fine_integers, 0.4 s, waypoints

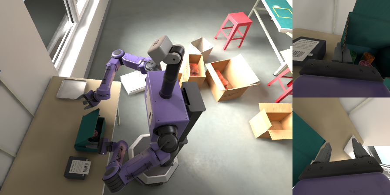R 532 -149 1035, 72 -16 -68, 50 -56 66, 67. L 508 88 906, 98 -18 0, -18 -98 -1, 6. Base. Camera 274 530 2061, -13 -55 -82, -99 12 7
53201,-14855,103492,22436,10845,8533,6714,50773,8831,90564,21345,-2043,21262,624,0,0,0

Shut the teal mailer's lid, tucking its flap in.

49014,-3614,106414,21673,16956,4635,6714,50767,8822,90568,21311,-2029,21303,0,0,-1,3
